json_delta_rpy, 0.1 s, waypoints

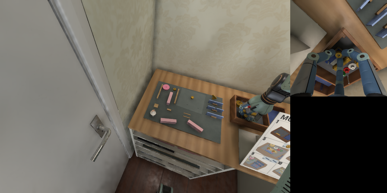R 541 -157 57, 0 0 -100, 97 25 0, 20, tips 0 -19 147, 15 9 146, -13 12 147. Base. Camera 40 236 699, 54 20 -82, 36 -93 0

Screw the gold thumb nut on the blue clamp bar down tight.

{"arm": {"position": {"x": 0.1, "y": -0.1, "z": -1.8}, "rotation": {"roll": 0.1, "pitch": -0.2, "yaw": -7.5}, "grip": 0.00, "thumb": {"thumb_x": 0.0, "thumb_y": 6.6, "thumb_z": -1.4}, "index": {"index_x": -6.0, "index_y": -3.8, "index_z": -1.4}, "middle": {"middle_x": 4.5, "middle_y": -7.1, "middle_z": -1.6}}, "base": {"forward": -0.2, "left": 0.2, "turn_left": 0.0}}
